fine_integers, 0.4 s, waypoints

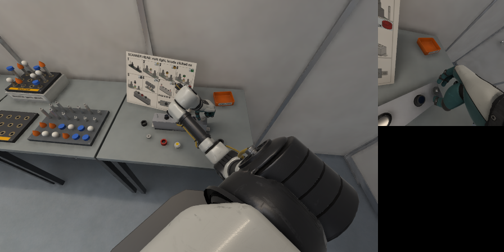R 391 -452 931, 0 0 -100, -16 -99 0, 34, tips 15 22 124, 24 71 126, 6 71 126, -10 40 66, -21 39 59. Base. Head -41 53. Camera 47 -54 1539, 45 -40 -80, -66 -75 0
39145,-45223,93092,31282,-2592,29,3373,1508,2238,12435,2410,7077,12568,587,7145,12569,-970,4027,6625,-2149,3916,5937,0,0,0,-7192,9207

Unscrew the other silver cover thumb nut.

39125,-45315,91285,31244,-3203,38,3399,1493,2236,12461,2415,7093,12572,585,7161,12574,-972,4030,6640,-2110,3909,5890,-3,-15,3,-7187,9204
